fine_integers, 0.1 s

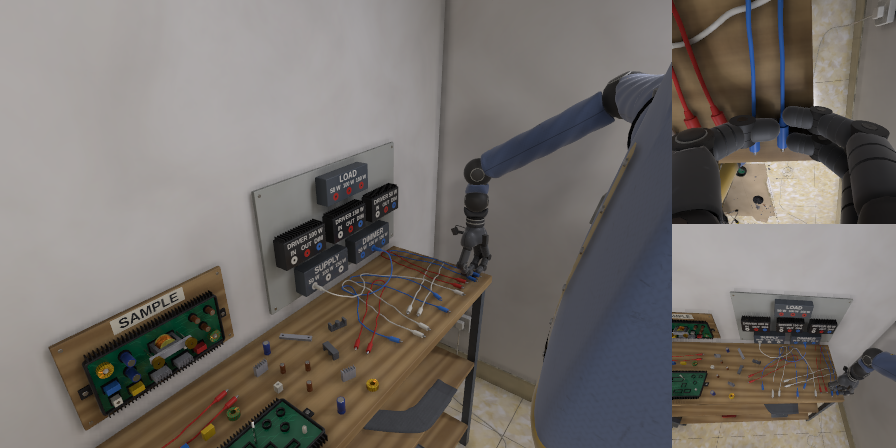R 537 -671 5, -6 8 -100, -20 -98 -7, 4, tips 0 -16 158, 15 8 160, -15 13 160. Base. Camera 113 538 750, 60 -70 -40, -77 -63 -6
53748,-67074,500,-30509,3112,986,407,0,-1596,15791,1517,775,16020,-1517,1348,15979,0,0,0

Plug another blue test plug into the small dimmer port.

53969,-66884,2125,-30456,3441,985,0,0,-1298,15649,1517,537,15859,-1517,1127,15857,0,0,0
